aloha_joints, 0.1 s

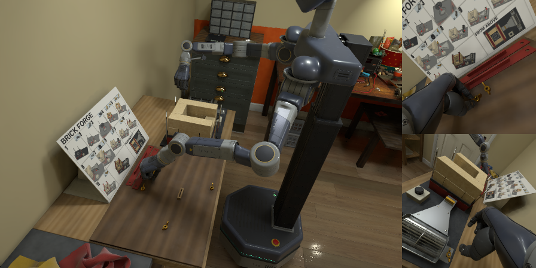R joints 30 77 -80 41 111 -84 -82, 591 -188 130, -6 0 -100, 0 100 0, 29, tips 15 17 124, 15 77 126, 6 44 74, -10 41 66, -21 39 60. L joints 67 62 -92 71 55 -43 15, 574 409 28, 0 0 -100, -100 -8 0, 0, tips 15 -41 124, 16 -55 126, 6 -44 72, -10 -40 63, -21 -39 57. Torso joints 601. Base. Camera 282 1131 832, 12 -80 -59, -98 -20 8
[1.178, 1.088, -1.602, 1.233, 0.958, -0.758, 0.269, 0.00, 0.015, -0.041, 0.124, 0.016, -0.055, 0.126, 0.006, -0.044, 0.072, -0.010, -0.040, 0.063, -0.021, -0.039, 0.057, 0.524, 1.342, -1.390, 0.708, 1.936, -1.463, -1.436, 0.30, 0.015, 0.017, 0.124, 0.015, 0.077, 0.126, 0.006, 0.044, 0.074, -0.010, 0.041, 0.066, -0.021, 0.039, 0.060, 0.601, 0.000, 0.000, 0.000]

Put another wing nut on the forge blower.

[1.183, 1.101, -1.593, 1.251, 0.965, -0.778, 0.272, 0.00, 0.016, -0.048, 0.122, 0.017, -0.047, 0.124, 0.006, -0.044, 0.069, -0.010, -0.040, 0.061, -0.021, -0.039, 0.055, 0.525, 1.342, -1.390, 0.708, 1.936, -1.463, -1.436, 0.29, 0.014, 0.017, 0.124, 0.015, 0.077, 0.126, 0.007, 0.044, 0.074, -0.010, 0.041, 0.066, -0.021, 0.039, 0.059, 0.601, 0.000, 0.000, 0.000]
